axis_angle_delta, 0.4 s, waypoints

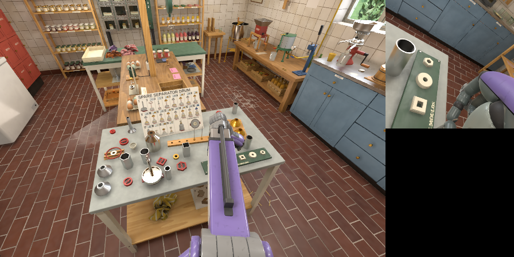R 403 -423 128, 0 0 -100, -64 -77 0, 0, tips 18 39 103, 20 54 103, 7 33 72, -8 29 66, -17 31 58. Base. Camera 24 122 833, 61 -43 -67, -57 -82 0

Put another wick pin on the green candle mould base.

position: 0.1 -0.1 -0.8; gripper: 0.0; thumb: 0.1 0.4 -0.2; index: 0.0 -0.4 -0.2; middle: 0.0 0.0 0.0; ring: 0.0 0.0 -0.2; little: 0.1 0.0 0.2
